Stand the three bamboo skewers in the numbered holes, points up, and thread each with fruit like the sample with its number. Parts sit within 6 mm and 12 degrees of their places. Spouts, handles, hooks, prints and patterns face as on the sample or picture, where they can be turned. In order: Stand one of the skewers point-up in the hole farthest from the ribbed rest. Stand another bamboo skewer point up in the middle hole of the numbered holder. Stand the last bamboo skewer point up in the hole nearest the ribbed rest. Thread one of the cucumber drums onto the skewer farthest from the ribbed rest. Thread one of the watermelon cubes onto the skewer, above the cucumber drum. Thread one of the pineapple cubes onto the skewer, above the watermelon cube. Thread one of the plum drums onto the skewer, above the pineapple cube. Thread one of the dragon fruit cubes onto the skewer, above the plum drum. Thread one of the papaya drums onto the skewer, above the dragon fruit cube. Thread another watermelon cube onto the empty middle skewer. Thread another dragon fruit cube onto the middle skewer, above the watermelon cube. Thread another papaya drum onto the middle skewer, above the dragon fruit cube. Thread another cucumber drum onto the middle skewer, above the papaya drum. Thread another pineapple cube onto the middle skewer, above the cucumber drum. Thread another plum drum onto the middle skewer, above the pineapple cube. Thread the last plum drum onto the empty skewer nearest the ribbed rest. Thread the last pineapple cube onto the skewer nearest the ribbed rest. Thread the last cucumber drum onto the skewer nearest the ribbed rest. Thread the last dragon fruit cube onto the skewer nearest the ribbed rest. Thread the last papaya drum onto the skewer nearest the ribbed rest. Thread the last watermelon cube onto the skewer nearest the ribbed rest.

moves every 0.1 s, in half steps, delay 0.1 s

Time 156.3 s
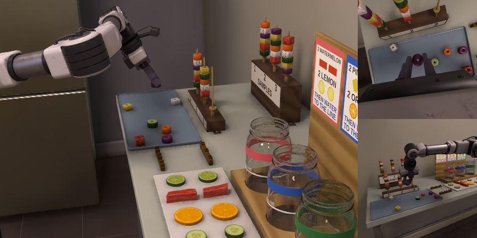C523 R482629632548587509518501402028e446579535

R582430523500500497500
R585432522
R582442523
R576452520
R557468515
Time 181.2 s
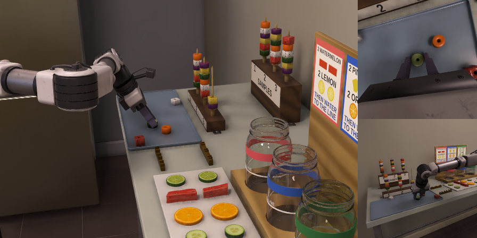C523 R476658617549587508518499402033e441595522

hold
hold
R500500500502500501495
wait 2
R500490500
R500476500
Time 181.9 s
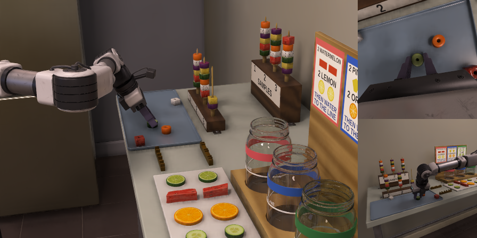C523 R476658616549587509518500402031e441595521

R506454499
R511434499
R528420497498500499500
R545416498
R561418498
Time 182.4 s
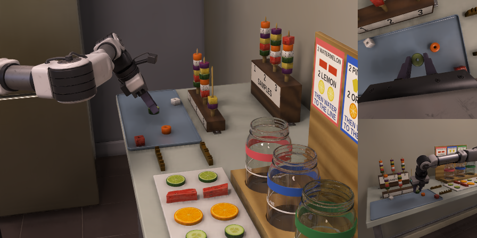C523 R480642616549587509518500402031e439586521

R568424496
R571426495
R572424497
R572426497
R571430495
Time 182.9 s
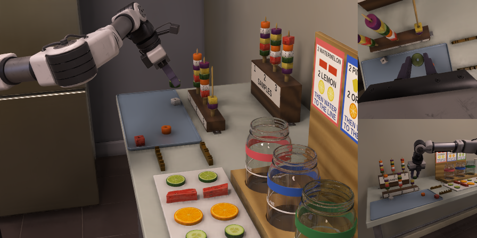C523 R498622615549587509518500402031e440579525

R568440496
R562450496
R548466498
R530482498
R514492499
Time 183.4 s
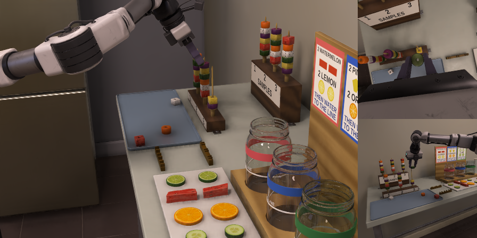C523 R513609615549587509518500402031e442575530

hold
hold
hold
R516502503
R531504507
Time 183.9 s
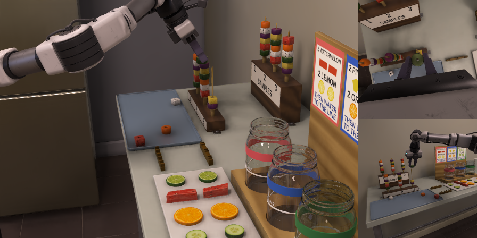C523 R515608615549587509518500402031e443575531

R535510508
R531512507
R519514502
R507518501
R500524500
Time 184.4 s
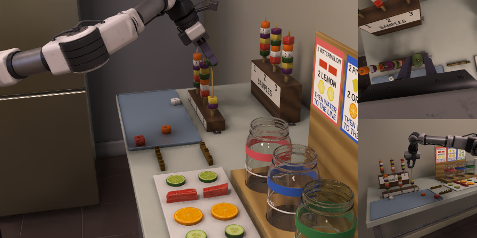C523 R522612616549587509518500402031e445577535

R500528500
R500542500
R500560500
R500578500
R500584500
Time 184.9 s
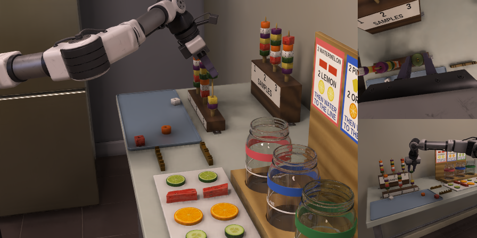C523 R522622616550586509518500402031e446581534

R500572500
R500552500
R500536500
R500526500
R499516502
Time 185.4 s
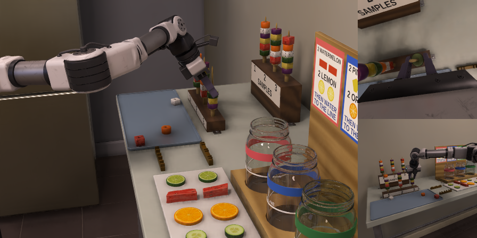C523 R522635616550586509518500402031e447588532

hold
hold
hold
R500508500500500503515
R500504500
hold
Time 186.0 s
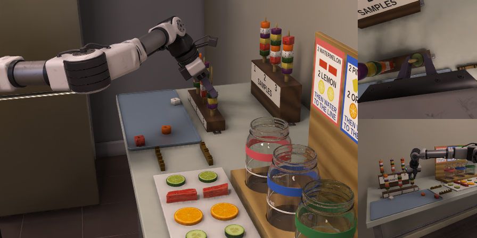C523 R522636616550586509518500402031e446588532

hold
hold
hold
R500498500
hold
hold
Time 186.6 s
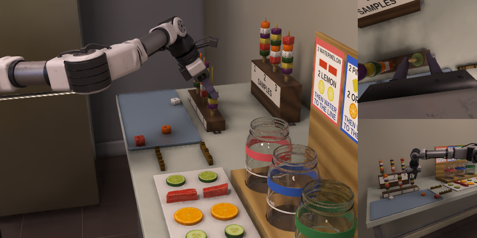C523 R522636616549587509518500402046e447589532

R487500497
R471498497500498500490
R450500501500494500500
R437504514500488500500
R439514546500484500500
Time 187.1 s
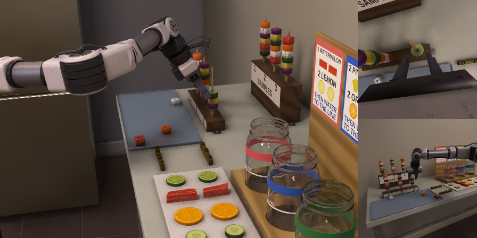C523 R512636617549586511522500402043e444588528

R450522581499482502500
R458528603499480502500
R463528606500480500500
R463528606500480500500
R464528605500478500500
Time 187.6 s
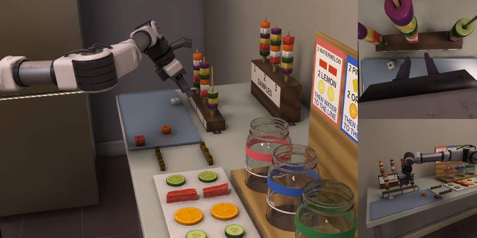C523 R501643641546587519539499408036e451591542

R465530600502480501500
R468530587502484501500
R477524564500488500500
R486516540501490498500
R493508518
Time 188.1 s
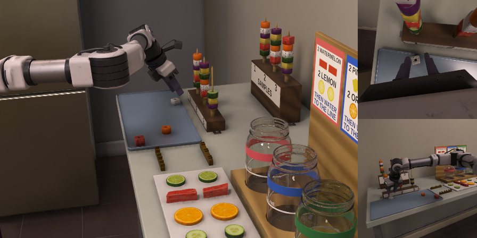C523 R494649661543587525551500414036e455594555

hold
hold
R500512500
R498524499
R498534499
R500536500500500500483
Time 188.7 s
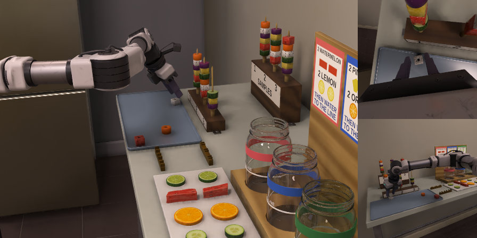C523 R493653662543586526552500414036e455597556

R500528500
hold
R500502500
hold
hold
